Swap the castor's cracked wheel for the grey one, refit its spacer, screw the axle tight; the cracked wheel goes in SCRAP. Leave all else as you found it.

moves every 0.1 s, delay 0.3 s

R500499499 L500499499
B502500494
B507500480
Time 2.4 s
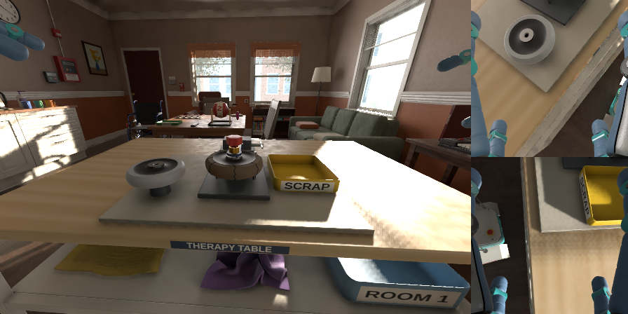C520 R579502304427565523558541570126t500427623i572500623m500572623r428500623e642511239 L438496300553563557585463462126t500573623i573500623m500427623r427500623e374518238

L500499501 B512499462
L501499502 B516499450
R501499501 B515498452
R501499500 B511498467
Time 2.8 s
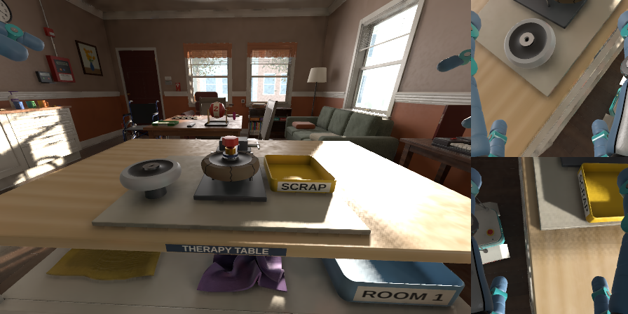C520 R581507304428565524560541569126t500427623i572500623m500572623r428500623e642516240 L440501302554563556584463460126t500573623i573500623m500427623r427500623e374523240

B505496488
R499498499 L500498497
R499498498
hold
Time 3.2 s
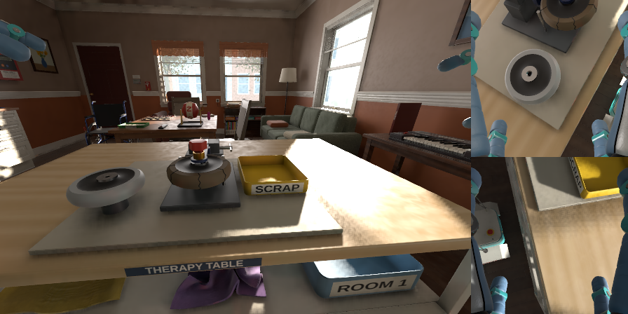C521 R578507305428565524559541569126t500427623i572500623m500572623r428500623e640516240 L437501303554563556584463461126t500573623i573500623m500427623r427500623e372523241

hold
hold
hold
hold
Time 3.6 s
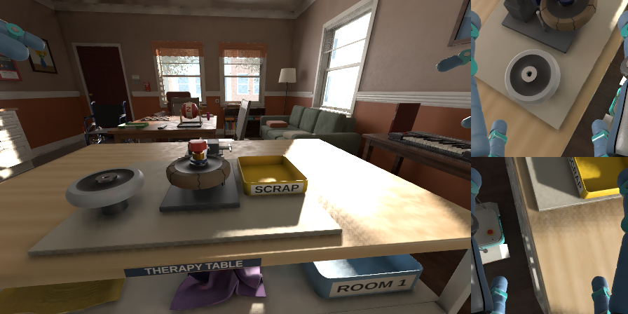C521 R577507305428565523559541570126t500427623i572500623m500572623r428500623e640516240 L437501302554563556584463461126t500573623i573500623m500427623r427500623e372523242

hold
R499499501 L501499500500501501500t500499500i499500500m500501500r501500500 B500500500
R493499509502503499500 L507500504500504506500t500491500i491500500m500509500r509500500
R486499519505506497500 L514502509501508512500t500488500i488500500m500512500r512500500
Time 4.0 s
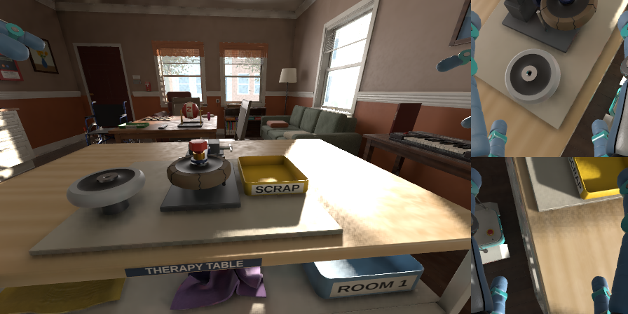C521 R577507305428565523559541570126t500427623i572500623m500572623r428500623e640516240 L437501302554563556584463461126t500573623i573500623m500427623r427500623e372523242

R478500531508509495500 L522504516502515519500t500489500i489500500m500511500r511500500
R472501539509512494500 L528506520503522525500t500492500i489500500m500511500r511500500
R469501543510513494500 L531506522503527527500t500494500i489500500m500511500r511500500e522471547
R468500544511514493500e484494541 L533506522503531528500t500495500i489500500m500511500r511500500e526470546
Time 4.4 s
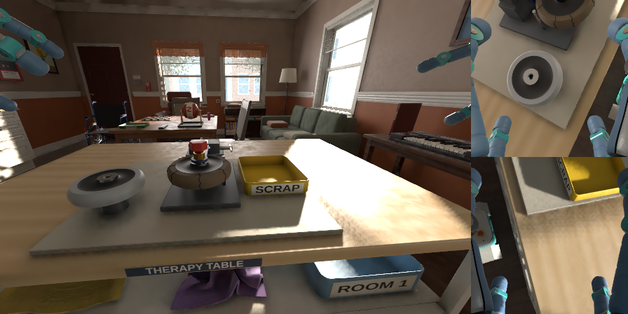C521 R573507311431566531564536568126t500427623i572500623m500572623r428500623e640515243 L441502305550569552585474453113t500563623i563500624m500437624r437500624e373519247

R467500544511514493500e478498544 L534506521502534527500t500495500i489500500m500511500r511500500e524462541
R467500544511514494500e472501545 L533507521501535526500t500494500i489500500m500511500r511500500e529462537
R468500543511513494500e467503543 L532507521500536524500t500492500i489500500m500511500r511500500e532462533
R470500540510512494500e465504539 L533507521498537522500t500492500i489500500m500511500r511500500e538465530
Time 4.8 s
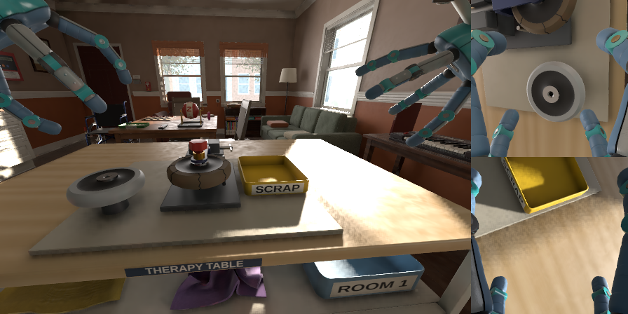C521 R561508330446566552579519558126t500427623i572500623m500572623r428500623e636511258 L454506314537585538561508422093t500555624i551500623m500449623r449500623e381507265

R476500531508510495500e469504530 L533507521496538520500t500491500i495500500m500505500r505500500e543467527
R483500521506508497500 L533507521494538518500t500492500i496500500m500504500r504500500e548468524
R492499511503504498500 L532506520493535515500t500496499e552473520
L530506518492531513500t500493499i486500497m500514497r514500497e554477515
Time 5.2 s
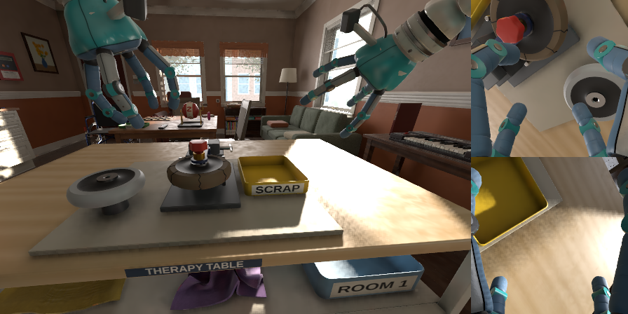C521 R551506347462562569589504545126t500427623i572500623m500572623r428500623e626508276 L471507320520596521509520402072t500546624i539500624m500461624r461500624e399487276

L524505514493523509500t500497500i499500500m500501500r501500500e545481509
L516503510495514506500t500493499i492500498m500508498r508500498e533488504
L507501505497506503500t500498500i505500501m500495501r495500501e519495502
Le505498500
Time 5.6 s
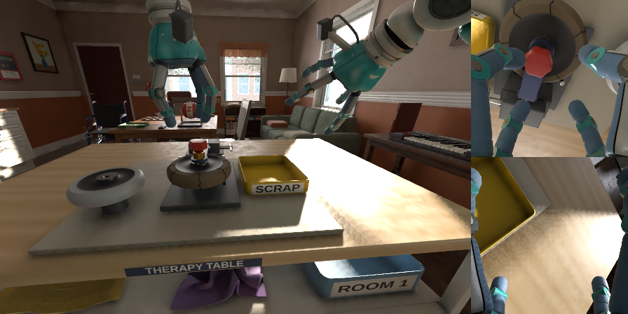C521 R548506352468560573591500540126t500427623i572500623m500572623r428500623e620509282 L483510329504600504459505409057t500539623i532500623m500468623r468500623e421474285

hold
hold
hold
hold
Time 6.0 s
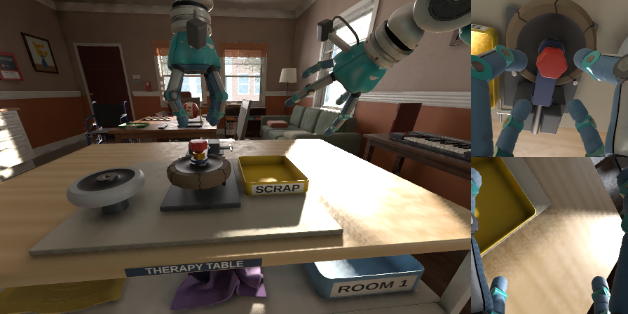C521 R545509353469560573592500539126t500427623i572500623m500572623r428500623e616512282 L483514333500600499450499413056t500535623i534500623m500466623r466500623e427475290

R500498498 L500498499
L501498499
hold
R501498499
L500498499
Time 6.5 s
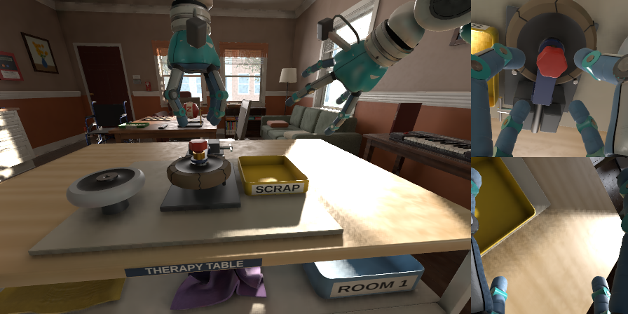C521 R548506351468560573591500541126t500427623i572500623m500572623r428500623e620509282 L486511331500600500452500412057t500536623i535500623m500465623r465500623e430471287

hold
L499503499500503500500t500496500i495500500m500505500r505500500
L498512499500507500500
L497518500500512500500t500496500i495500500m500505500r505500500
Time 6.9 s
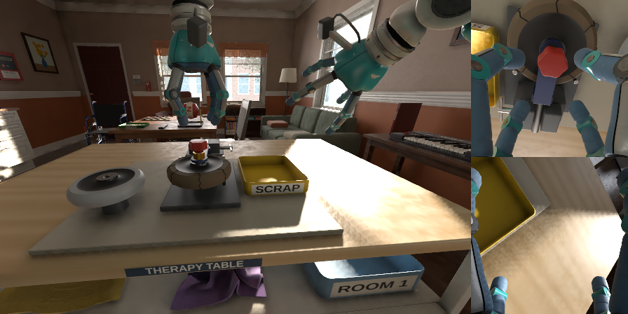C521 R548505351468560573591500541126t500427623i572500623m500572623r428500623e620509281 L486510331500600500452500412057t500536623i535500623m500465623r465500623e430471287

L498519500501518499500t500496500i495500500m500505500r505500500
L499519500501518499500t500500501i499500500m500501500r501500500
L499517499500513500500t500494499i490500497m500510497r510500497
L500512499500507500500t500498500i499500500m500501500r501500500
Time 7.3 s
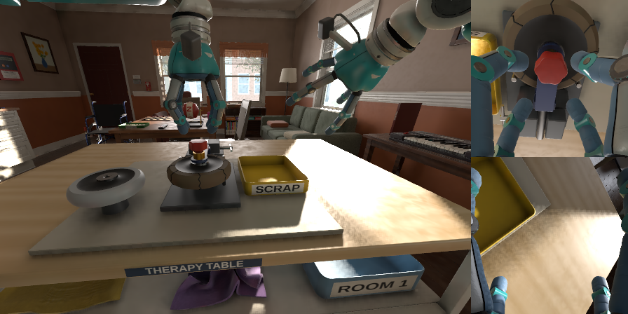C521 R545509353469560573592500539126t500427623i572500623m500572623r428500623e616512282 L482519333500600499442499418049t500532623i531500623m500469623r469500623e426477290

L501504499500503500500t500495499i492500498m500508498r508500498
Lt500500501i503500501m500497501r497500501
hold
hold
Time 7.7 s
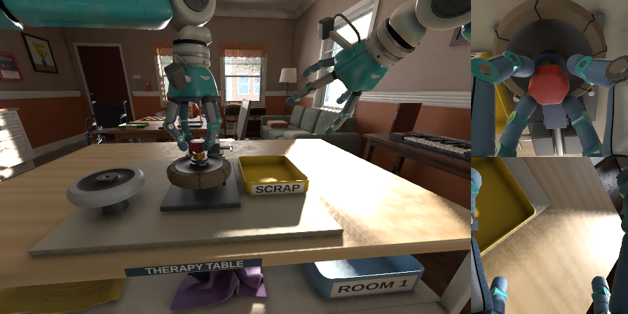C521 R545509353469560573592500539126t500427623i572500623m500572623r428500623e617512282 L482526334500600500427500431039t500528623i525500622m500475622r475500622e425481290

L500499499500497500500t500495500i496500501m500504501r504500501
L500499499500493500500i496500500m500504500r504500500
L500498499500488500500t500494500i495500500m500505500r505500500
L500498499500481501500t500494500i495500500m500505500r505500500
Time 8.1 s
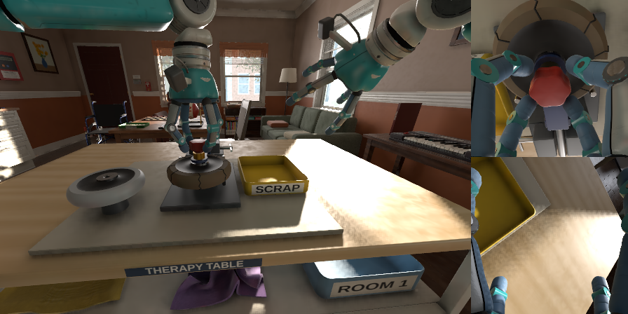C521 R545509353469560573592500539126t500427623i572500623m500572623r428500623e616512282 L482526334500600500427500432041t500527623i527500623m500473623r473500623e425481290

L500498499500465501500t500499500i495500500m500505500r505500500
L500499499500450501500i499500500m500501500r505500500
L500499499500442501500t500488494i485500493m500514493r514500493
L500499499500440501500t500477488i472500483m500528483r528500483e501506500
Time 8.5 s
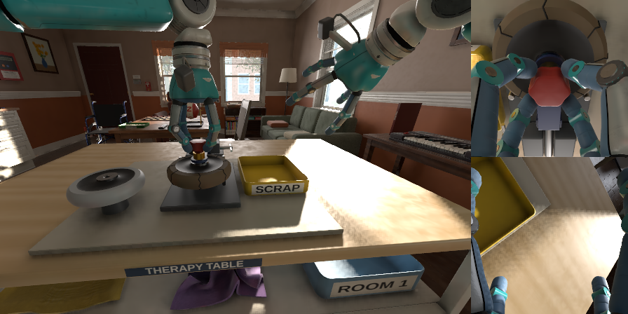C521 R548505351468560573591500541126t500427623i572500623m500572623r428500623e620509281 L485523331500600500441500419031t500522624i523500623m500478623r478500623e428477287

L500499499500440501500t500477487i470500481m500529482r529500481
L500498499500441501500t500479489i473500484m500527485r526500484
L500498500500440501500m500526485
L500498500500440501500
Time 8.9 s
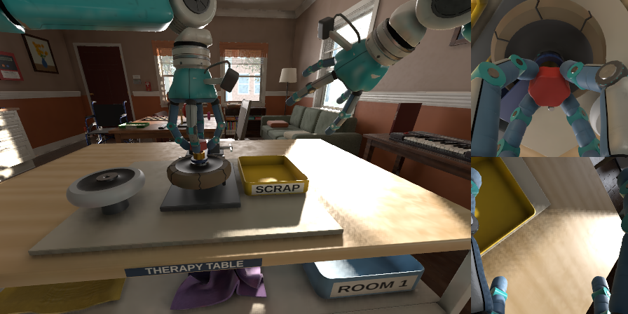C521 R545509353469560573592500539126t500427623i572500623m500572623r428500623e616512282 L482526334500600500515500401028t500521623i521500623m500480623r480500623e425482290

L500498500500440501500t500479488i472500483m500528483r528500482
L500498500500441501500t500476486i469500480m500531480r531500479
L500498500500440501500t500474484i466500477m500534477r534500476e502506500
L500498500500440501500t500473483i465500475m500535475r535500474
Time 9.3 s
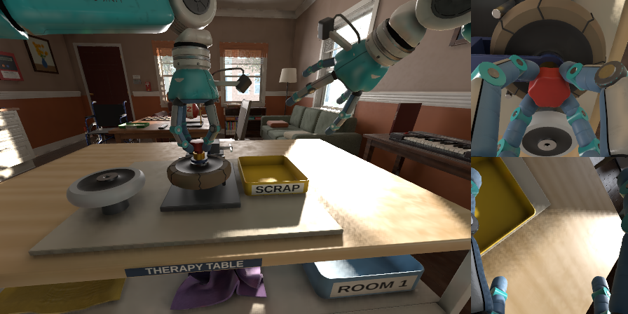C521 R545509353469560573592500539126t500427623i572500623m500572623r428500623e617512282 L482527334500600500586500448027t500520623i520500622m500480622r480500623e425483290

L500498500500440501500
L500498500500440501500
L499498500500440501500
L499498500499440501500
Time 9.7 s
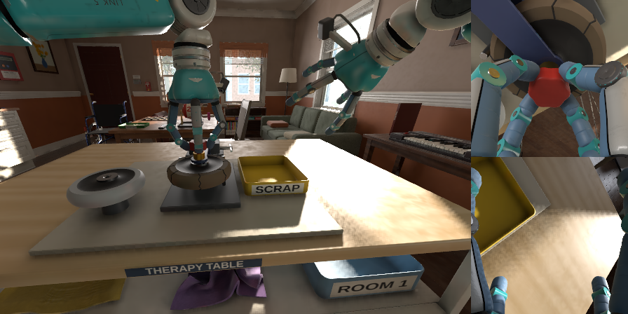C521 R545509353469560573592500539126t500427623i572500623m500572623r428500623e616512282 L482527334500600500595500532026t500520623i520500622m500480622r480500623e425485290

L500498500499440501500e501495501
L500498499499440502500
L500498499500440502500
L500498499500441501500
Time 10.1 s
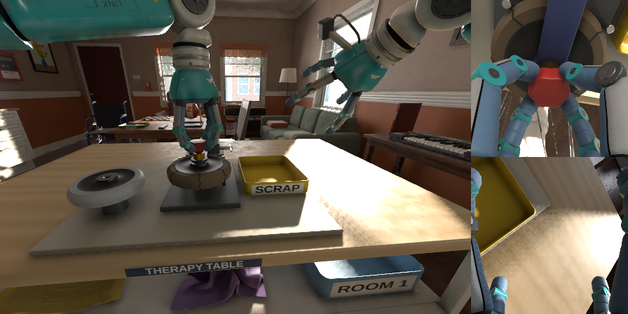C521 R545509353469560573592500539126t500427623i572500623m500572623r428500623e616512282 L482527334501600500536500593026t500520623i520500622m500480622r480500623e425486290

L499498499499441501500
L500498499499440501500
L500498499499440501500e500498500
L500498499500441500500
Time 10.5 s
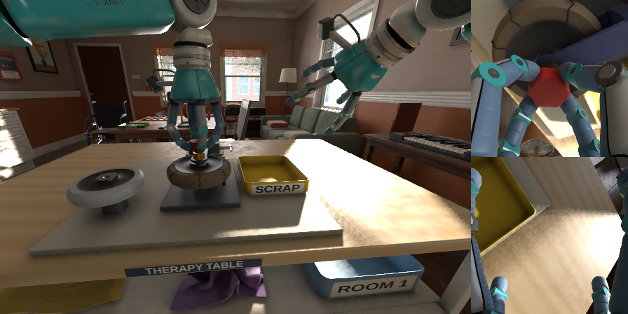C521 R548505351468560573591500541126t500427623i572500623m500572623r428500623e620509281 L485523331500600501450499587026t500520622i520500622m500480622r480500622e429482286

L500498499500440501500
L500498499499444501500
L500498499499464500500
hold
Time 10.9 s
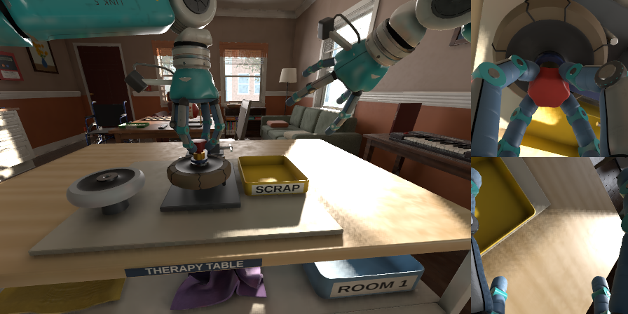C521 R548505351468560573591500541126t500427623i572500623m500572623r428500623e620509281 L485523331500600500402500517026t500520622i520500622m500480622r480500622e429482286

L500498499500498500500
hold
Lt500480489i472500483m500528483r528500482
L500498499500504500500t500493497i489500496m500511496r511500496
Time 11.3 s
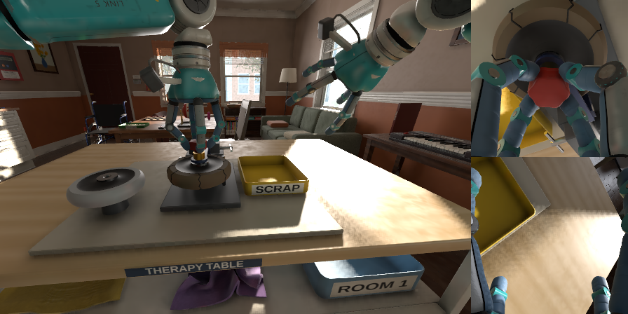C521 R548505351468560573591500541126t500427623i572500623m500572623r428500623e620509281 L485523331500600500407500464026t500520622i520500622m500480622r480500622e429482286

L500498499500511499500t500501500i501500500m500499500r499500500
L500498499500530499500t500502500i502500500m500498500r498500500
L500499499500549499500t500503500i503500500m500497500r497500500
L500499499501559499500t500504500i503500500m500497500r497500500
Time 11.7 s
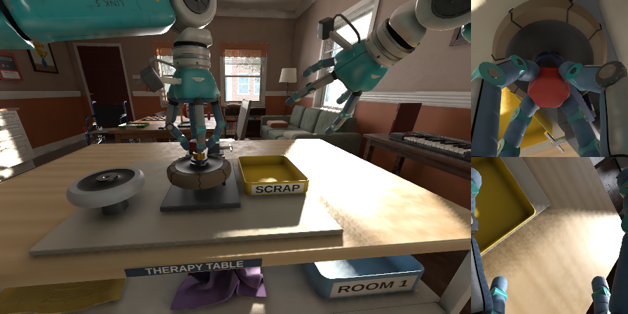C521 R548505351468560573591500541126t500427623i572500623m500572623r428500623e620509281 L485523331500600500406500466027t500520623i521500623m500480623r480500623e429482286

L500498499501561499500t500504500i504500500m500495500r495500500
L500498499500561499500m500497500
L500498500500561499500t500502500m500498500
L500499499501561499500m500499500
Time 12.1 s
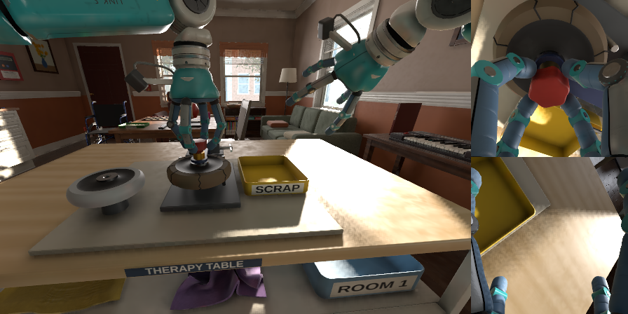C521 R548505351468560573591500541126t500427623i572500623m500572623r428500623e620509281 L485523331500600500404500527034t500524623i524500623m500476623r477500623e429481286

L500499499501561499500
L501498499500560499500
L501498499500561499500
L500499499501560499500
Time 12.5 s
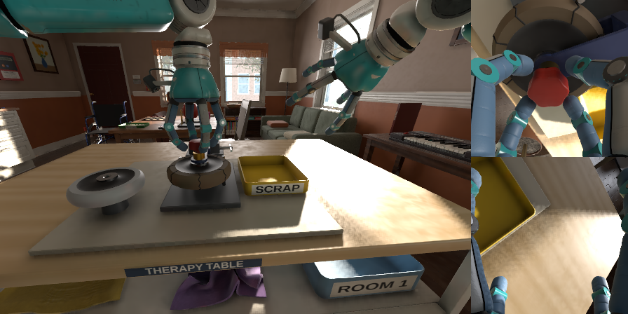C521 R548505351468560573591500541126t500427623i572500623m500572623r428500623e620509281 L485523331500600500461500592040t500527623i527500623m500473623r473500623e428479286

L499499499501561499500e499502500
L500498499500561499500
L501499499500561499500
L501498499501560499500
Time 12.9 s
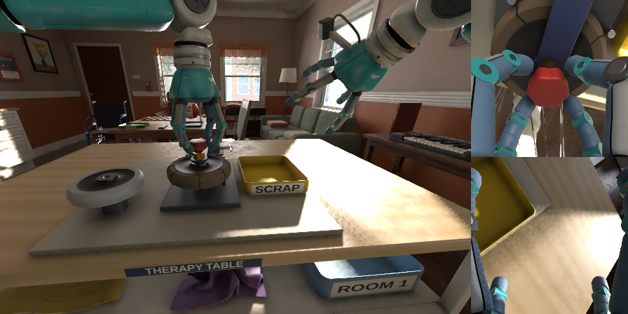C521 R548505351468560573591500541126t500427623i572500623m500572623r428500623e620509281 L485523331500600500547500588041t500527623i527500623m500473623r473500623e428477286

L500498499501561499500
L500498499500561499500
L500499499500560499500
L500499499500561499500
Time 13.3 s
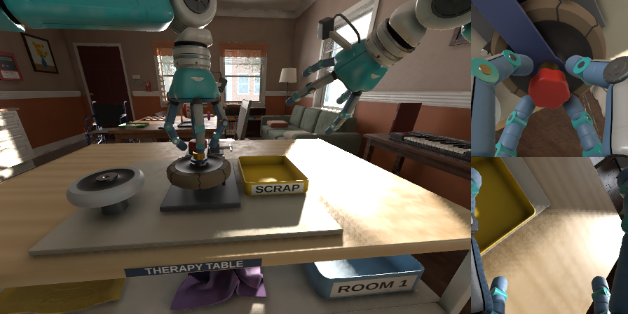C521 R548505351468560573591500541126t500427623i572500623m500572623r428500623e620509281 L485523331500600500598500519041t500527623i527500623m500473623r473500623e428477286

L500499499500561499500
L500498499501561499500
L500498499501560499500
L500499499500561499500
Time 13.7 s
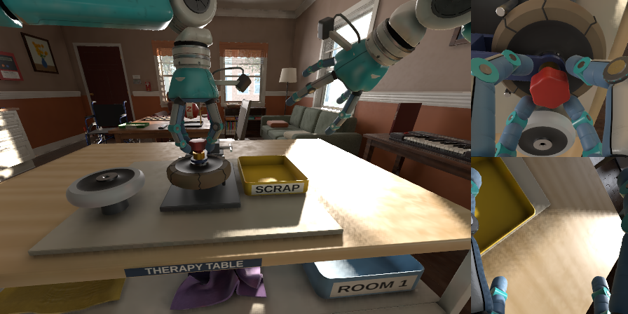C521 R548505351468560573591500541126t500427623i572500623m500572623r428500623e620509281 L485523331500600500576500436041t500527623i527500623m500473623r473500623e428476287

L500499499500561499500
L500498499500561499500
L500498499500557499500e501504500
L500498499500536499500
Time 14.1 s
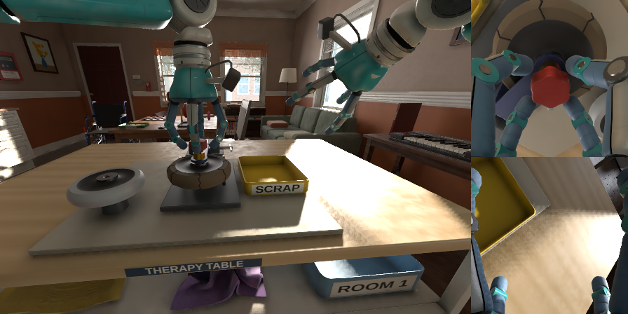C521 R545509353469560573592500539126t500427623i572500623m500572623r428500623e616512282 L482526334500600500496500400041t500527623i527500623m500473623r473500623e424479290

L500499499500514500500
hold
hold
L500499499500497500500t500496500i496500500m500504500r504500500
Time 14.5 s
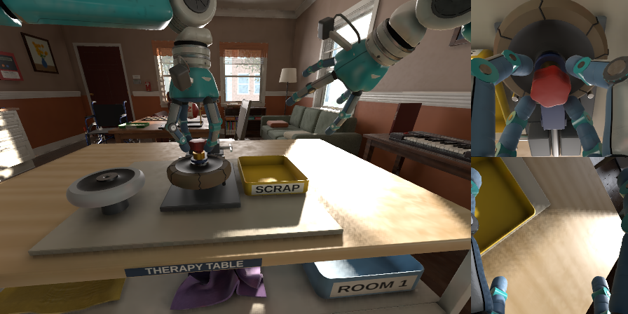C521 R545509353469560573592500539126t500427623i572500623m500572623r428500623e616512282 L482526334500600500429500429041t500527623i527500623m500473623r473500623e425479290

L500499499500493500500t500495500i495500500m500505500r505500500
L500499499500488500500
L501498499500481500500t500495500i495500500m500505500r505500500
L501498499500465501500t500501500i495500500m500505500r505500500
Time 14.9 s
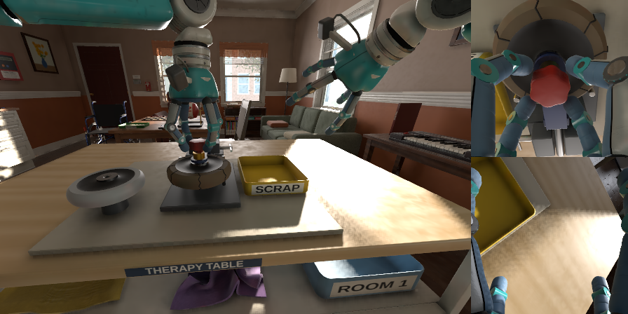C521 R545509353469560573592500539126t500427623i572500623m500572623r428500623e616512282 L482526334500600500429500430040t500527623i527500623m500473623r473500623e425479290

L500498499500450501500t500501500i495500500m500505500r505500500
L500499499500443501500t500496498i495500498m500504498r504500498
L500499499500440501500t500488495i486500493m500514493r515500493
L500499499500440501500t500482492i477500487m500522487r524500487
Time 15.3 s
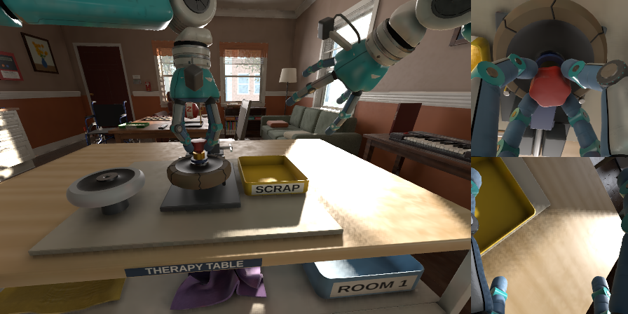C521 R545509353469560573592500539126t500427623i572500623m500572623r428500623e617512282 L482526334500600500454500411031t500523624i522500624m500478623r478500623e425479290

L500498499500441501500t500481491i474500485m500525485r526500485
L500498499500440501500i475500486
L500498499500440501500m500524486
L501498499500440501500i476500486
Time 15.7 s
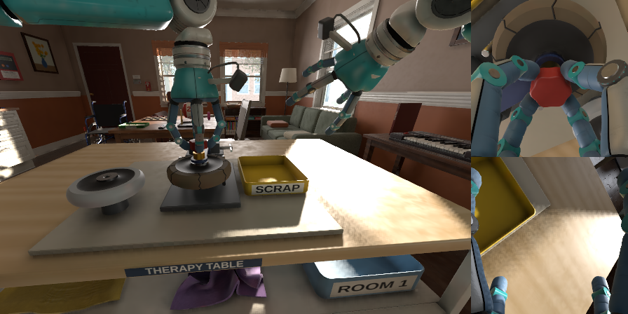C521 R548505351468560573591500541126t500427623i572500623m500572623r428500623e620509281 L485523331500600500538500408028t500521623i520500623m500480623r479500623e428476287

L501498499500441501500
L501498499500441501500e501504500
L501498499500440501500
L501498499500440501500
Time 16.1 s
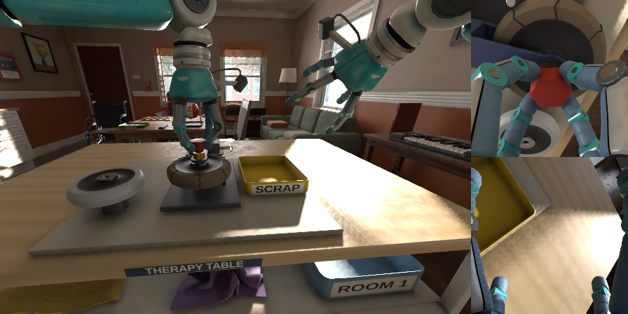C521 R548505351468560573591500541126t500427623i572500623m500572623r428500623e620509281 L485523331500600500596500470027t500521623i520500623m500480622r479500623e428476287

L501498499500441501500
L501498499500440501500
L501498500500440501500
L501498500499440501500e503505500
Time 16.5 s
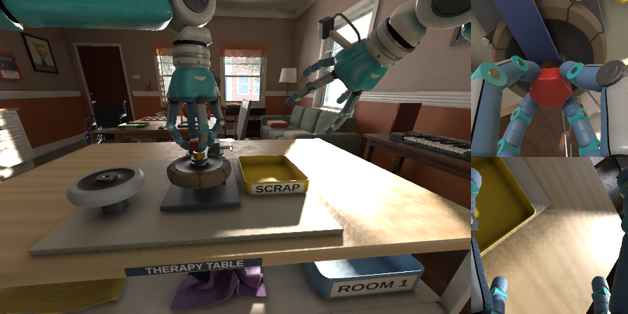C521 R548505351468560573591500541126t500427623i572500623m500572623r428500623e620509282 L485522331500600500584500554027t500521623i520500622m500480622r479500623e428477287

L501498500499440501500
L501498500499440501500
L501498500500440501500i476499486r525499485
L501498500500440501500i476499487r525499486
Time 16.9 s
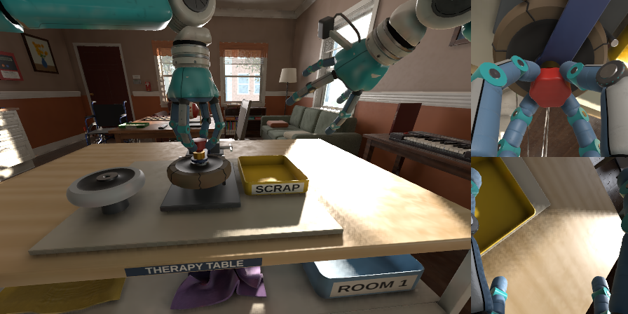C521 R545509353469560573592500539126t500427623i572500623m500572623r428500623e617512282 L482526334500600500514500599027t500520622i520500622m500480622r479500623e425482290

L501498500500440501500i476499486r525499486
L500498500499440501500i476498486r525498486
L500498500499441501500i476498486r525498486e502506499
L500498500500441501500i476498486r525498486
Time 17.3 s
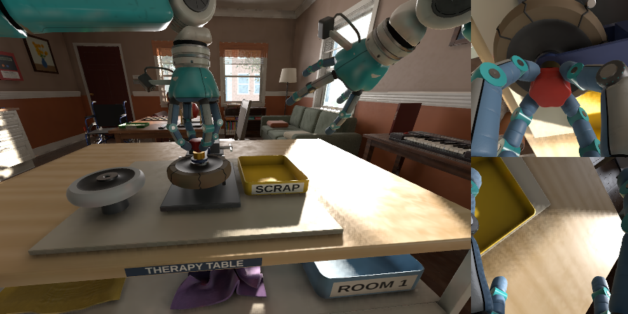C521 R545509353469560573592500539126t500427623i572500623m500572623r428500623e617512282 L482526333500600500433500574027t500521622i520500623m500480622r479500623e425483290

L500498500500444500500i476498486r525498486
L500498500500464500500i476498486r525498486
Li476498486r525498486
L500498500500498500500i476498486r525498486
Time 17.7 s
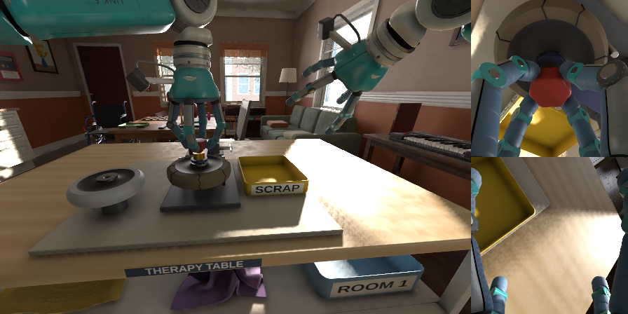C521 R545509353469560573592500539126t500427623i572500623m500572623r428500623e616512282 L482526333499600500400499496027t500521623i520500623m500480622r479500623e425485290

Li476498487r525498486
Lt500486494i481498491m500519491r519498491
L500498500500504500500t500495498i493499497m500507497r507499497
L500498500500511499500t500501500i501500500m500499500r499500500
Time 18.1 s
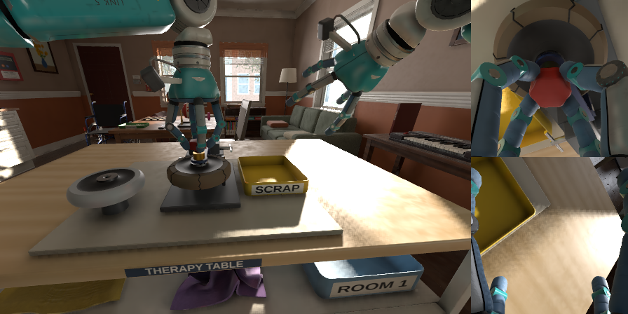C521 R545509353469560573592500539126t500427623i572500623m500572623r428500623e616512282 L482526334500600500406500465027t500521623i520500623m500480622r479500623e426485290

L500498500500531499500t500502500i502500500m500498500r498500500
L500499500501550499500t500503500i503500500m500497500r497500500
L500499499501560499500t500504500i503500500m500496500r496500500
L499499499500561499500i502500499
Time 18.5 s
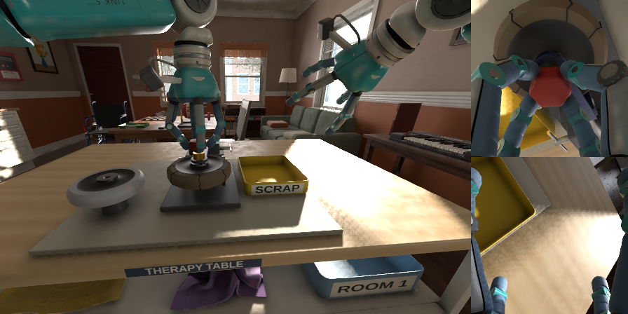C521 R545509353469560573592500539126t500427623i572500623m500572623r428500623e616512282 L482526334500600500404500471029t500522623i521500623m500479623r478500623e426485290

L500498499500561499500t500501500
L500498499501561499500t500501500i502500500m500498500r498500500
L500498498501562499500i502500500m500498500
L500498499500561499500
